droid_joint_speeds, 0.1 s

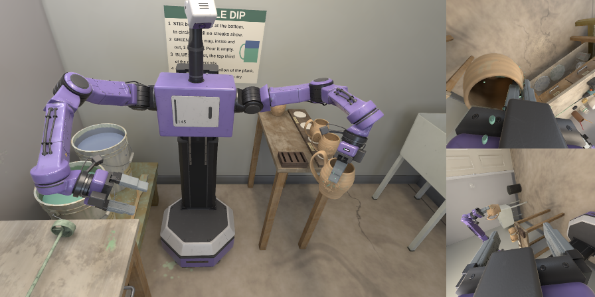R joints 125 33 33 70 42 -87 13, 595 -146 1092, -7 88 -47, 4 -46 -88, 94. L joints 156 73 34 87 -32 -101 87, 515 459 1100, 24 -22 -95, 70 -63 33, 11. Torso joints 735. Base. Camera 1075 46 1629, -80 7 -60, 5 100 5

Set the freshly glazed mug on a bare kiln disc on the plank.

[-0.01, 0.00, 0.00, -0.01, 0.00, -0.01, 0.00, 0.00, -0.01, -0.01, 0.00, -0.01, 0.00, 0.01, -0.01, 1.00, 0.000, 0.000, 0.000, 0.64]
